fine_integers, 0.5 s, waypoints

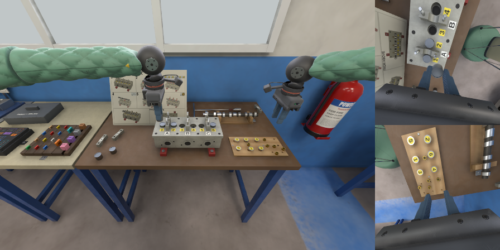R 654 -393 152, 0 0 -100, 100 3 0, 32. L 629 114 189, 0 0 -100, -100 0 0, 27. Base. Head 0 39. Camera 147 -1 532, 77 0 -64, 0 -100 0
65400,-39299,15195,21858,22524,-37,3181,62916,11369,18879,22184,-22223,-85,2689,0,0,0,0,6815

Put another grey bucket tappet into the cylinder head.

65452,-39364,15097,21858,22525,-27,3181,66580,2546,15449,22192,-22230,-20,0,-6,5,6,-5,6816
